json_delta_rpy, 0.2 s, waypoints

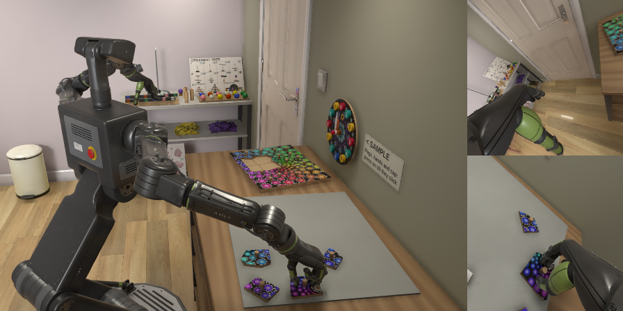R 44 -788 31, 0 0 -100, 76 -64 0, 25, tips 15 27 124, 23 67 125, 6 67 125, -10 40 66, -21 39 60. L 411 268 235, 0 0 -100, -100 0 0, 96, tips 15 12 123, 21 -106 124, 4 -106 125, -13 -107 122, -28 -104 102. Base. Camera -718 -1185 748, 70 59 -40, 64 -77 0

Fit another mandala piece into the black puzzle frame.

{"right": {"position": {"x": 0.1, "y": 0.0, "z": 0.2}, "grip": 0.15, "thumb": {"thumb_x": 0.0, "thumb_y": 4.0, "thumb_z": -1.0}, "index": {"index_x": 0.0, "index_y": -1.0, "index_z": 0.0}, "middle": {"middle_x": 0.0, "middle_y": -2.0, "middle_z": -1.0}, "ring": {"ring_x": 0.0, "ring_y": 0.0, "ring_z": 0.1}, "little": {"little_x": 0.0, "little_y": 0.0, "little_z": -1.0}}, "left": {"position": {"x": -0.1, "y": -0.1, "z": 0.0}}, "base": {"forward": 0.0, "left": -0.1, "turn_left": 0.0}}
